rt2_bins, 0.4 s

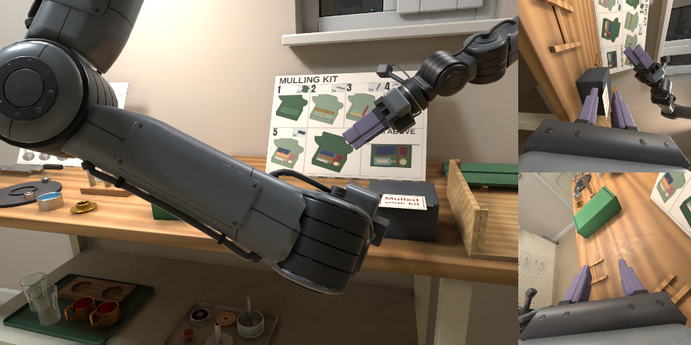R 228 -80 153, 37 71 -59, 64 -66 -39, 50. L 44 20 89, 70 -69 -18, -8 -33 94, 26. Base. Camera -439 361 336, 90 -31 -30, -34 -94 -6

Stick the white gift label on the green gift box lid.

0 128 128 128 128 128 128 120 87 91 119 75 139 146 184 128 128 128
